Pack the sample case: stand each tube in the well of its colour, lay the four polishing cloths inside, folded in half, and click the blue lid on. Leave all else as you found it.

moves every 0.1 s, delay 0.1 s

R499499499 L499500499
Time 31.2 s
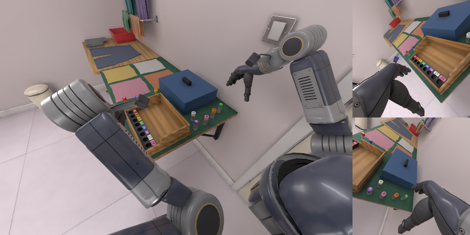C546 R564577363500600500471500596096t515488623i521606624m504606625r487607622l472604602e609577293 L454586320499600500529500404096t515512623i521394624m504394625r487393622l472396602e508583261

L499499499
L499498500501500499500
L497496502503499499500e497501504
L495493505505498499500e494503507
L494490507506498498500e493504510
L493487508508498497500e491503512
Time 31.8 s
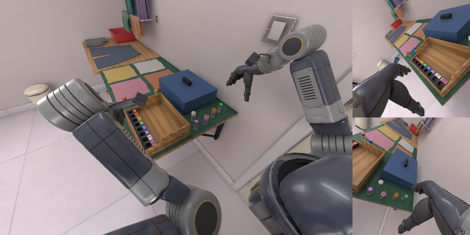C546 R564577363500600500470500596096t515488623i521606624m504606625r487607622l472604602e609577294 L453585322500600504531503405096t515512623i521394624m504394625r487393622l472396602e507583262

L491484510509498497500e489504515
L489481512511498496500e486505518
L488479512512498496500e484506519
L487476512513498497500e480507520
L486473512515498497500e477508521
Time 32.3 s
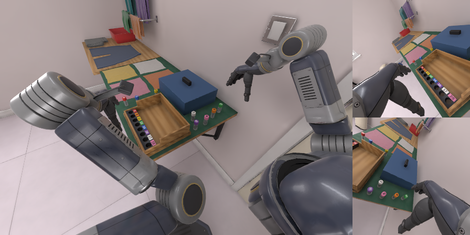C546 R564577363500600500470500596096t515488623i521606624m504606625r487607622l472604602e609577294 L448576329506597521535518408096t515512623i521394624m504394625r487393622l472396602e500585271

L485471511516499497500e474508522
L485469509516500498500e471508522
L486468507516501499500e468508521
L488468505515502499500e464509520
L490469502515504500500e461509519
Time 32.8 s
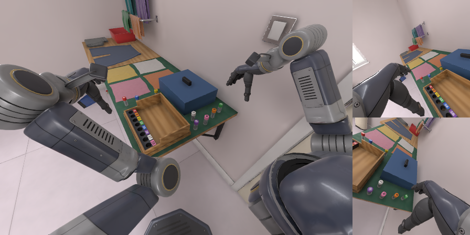C546 R564577363500600500470500596096t515488623i521606624m504606625r487607622l472604602e609577294 L441559336510587548537542417096t515512623i521394624m504394625r487393622l472396602e485589283

L491471500514505502500e458510516
L494474498512506503500e455511514
L497479496510507504500e453510510
L500484494508508504500e451511507
L505489493506511505500e450510503
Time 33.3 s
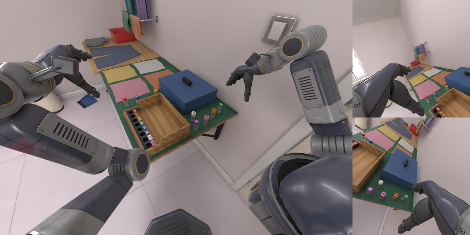C546 R564577363500600500470500596096t515488623i521606624m504606625r487607622l472604602e609577293 L438544337512574566527561426096t515512623i521394624m504394625r487393622l472396602e462594292

L512494495504514507500e452509499
L518497499502517509500e455506496
L518498501501518512500e454502495
L508499501500514513500e451499493
L492500499500507513500e448496489
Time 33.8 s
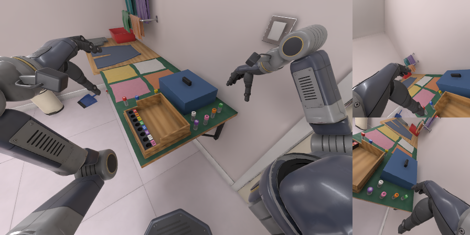C546 R564577363500600500470500596096t515488623i521606624m504606625r487607622l472604602e609577293 L445541337517573566496568427096t515512623i521394624m504394625r487393622l472396602e436597292

L479502498499502512500e447495484
L474506496498500512500e449495480
L473510495496499511500e450495475
L472515494494498510500e453495471
L471518493493498509500e458495468
